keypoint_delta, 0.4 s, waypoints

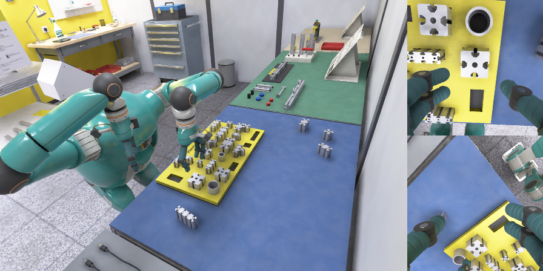R -265 444 587, 1 100 1, -36 0 93, 67, tips 0 -43 146, 12 41 147, -12 41 147. L -91 524 650, 1 100 0, -51 1 -86, 57, tips 0 37 145, 12 -36 146, -12 -36 146. Base. Camera 655, -6 55 84, 99 11 0

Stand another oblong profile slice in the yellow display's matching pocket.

R500500500502500496499500505t500500500i500500500 L501500500496500497500501504t500500500i500499500m500499500 B507528443
